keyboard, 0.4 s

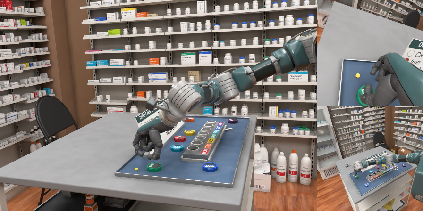R -56 347 890, -17 97 -16, -69 -1 72, 12, tips 18 28 107, 17 66 108, 6 43 74, -10 40 66, -22 39 59. Base. Camera 379, -1 21 98, 100 5 0

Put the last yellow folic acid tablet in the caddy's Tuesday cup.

> a20 f10 s5 x1
